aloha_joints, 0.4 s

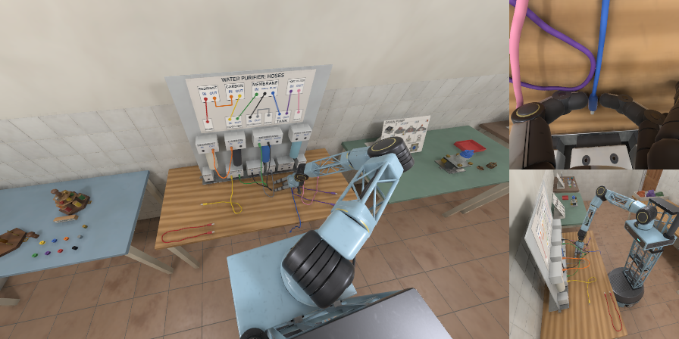R joints 64 81 41 104 -112 28 -25, 647 -287 805, 28 1 -96, 18 98 6, 17, tips 0 -21 157, 30 124 157, 0 18 160, -30 124 157. Torso joints 737. Base. Head -16 50. Camera 14 182 1884, 62 -18 -77, -28 -96 0
[1.109, 1.411, 0.710, 1.812, -1.960, 0.490, -0.442, 0.11, 0.000, -0.021, 0.157, 0.030, 0.124, 0.157, 0.000, 0.018, 0.160, -0.030, 0.124, 0.157, 0.737, 0.000, 0.000, 0.000, -0.279, 0.873]

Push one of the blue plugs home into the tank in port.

[1.109, 1.415, 0.706, 1.806, -1.951, 0.475, -0.459, 0.00, 0.000, -0.017, 0.158, 0.030, 0.125, 0.156, 0.000, 0.011, 0.160, -0.030, 0.124, 0.157, 0.737, 0.000, 0.000, 0.000, -0.278, 0.872]
